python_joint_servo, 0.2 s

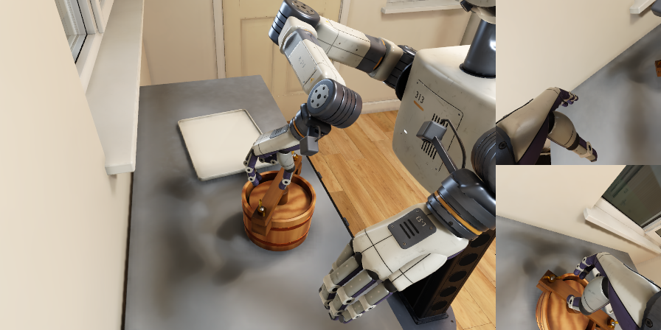R joints 113 5 -97 96 80 -102 119, 508 42 196, 0 0 -100, 85 -53 0, 41, tips 15 19 124, 24 75 125, 6 75 125, -10 40 66, -22 39 60. L joints 122 80 -89 118 -92 87 -142, 461 360 283, 0 0 -100, -100 0 0, 96, tips 15 12 123, 21 -106 124, 4 -106 125, -13 -107 122, -28 -104 102. Torso joints 611. Camera 670 584 694, -16 -76 -63, -98 21 0
right.servo_j([1.974, 0.084, -1.695, 1.676, 1.404, -1.778, 2.083])
right.gripper.move(0.041)
right.move_thumb(0.015, 0.019, 0.124)
right.move_index(0.024, 0.075, 0.125)
right.move_middle(0.006, 0.075, 0.125)
right.move_ring(-0.010, 0.040, 0.066)
right.move_little(-0.022, 0.039, 0.060)
left.servo_j([2.128, 1.398, -1.548, 2.063, -1.614, 1.521, -2.475])
left.gripper.move(0.096)
left.move_thumb(0.015, 0.012, 0.123)
left.move_index(0.021, -0.106, 0.124)
left.move_middle(0.004, -0.106, 0.125)
left.move_ring(-0.013, -0.107, 0.122)
left.move_little(-0.028, -0.104, 0.102)
torso.move(0.611)

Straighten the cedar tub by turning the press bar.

right.servo_j([2.013, 0.173, -1.742, 1.843, 1.456, -1.762, 2.191])
right.move_ring(-0.010, 0.040, 0.067)
right.move_little(-0.021, 0.039, 0.060)
left.servo_j([2.127, 1.399, -1.548, 2.063, -1.615, 1.520, -2.476])
